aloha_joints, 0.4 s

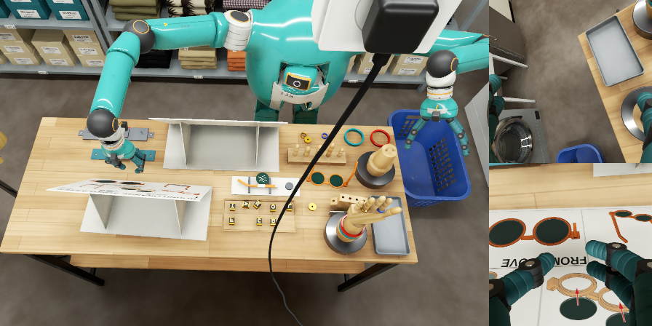R joints 114 89 -108 66 114 -87 -92, 478 -549 1066, 2 3 -100, 3 100 3, 30, tips 0 -24 145, 12 22 146, -12 23 147. L joints 68 92 -23 127 -102 96 -68, 453 346 1170, 63 17 -76, -34 -82 -46, 126, tips 0 75 145, 12 -74 147, -12 -74 147. Torso joints 474. Base. Camera 960 -209 2066, -45 1 -89, -1 100 1
[1.194, 1.600, -0.399, 2.225, -1.783, 1.667, -1.187, 1.00, 0.000, 0.075, 0.145, 0.012, -0.074, 0.147, -0.012, -0.074, 0.147, 1.988, 1.555, -1.888, 1.155, 1.996, -1.525, -1.612, 0.24, 0.000, -0.024, 0.145, 0.012, 0.022, 0.146, -0.012, 0.023, 0.147, 0.474, 0.000, 0.000, 0.000]

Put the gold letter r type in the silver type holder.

[1.194, 1.604, -0.395, 2.226, -1.780, 1.665, -1.188, 1.00, 0.000, 0.075, 0.145, 0.012, -0.074, 0.147, -0.012, -0.074, 0.147, 2.041, 1.487, -1.824, 1.426, 1.977, -1.506, -1.757, 0.23, 0.000, -0.024, 0.145, 0.012, 0.022, 0.146, -0.012, 0.023, 0.147, 0.473, 0.000, 0.000, 0.000]
